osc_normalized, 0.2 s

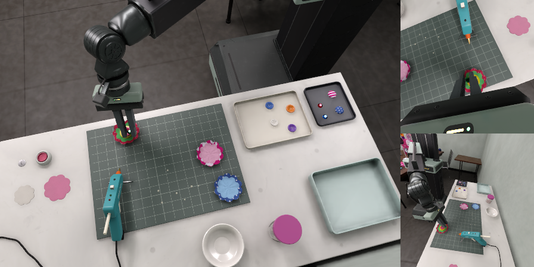R 726 510 890, 6 39 -92, 99 -15 0, 13. Camera 614 841 1619, -10 -36 -93, -97 23 1

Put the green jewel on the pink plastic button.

[0.057, -0.041, -0.015, -0.036, 0.000, -0.007, 0.81]
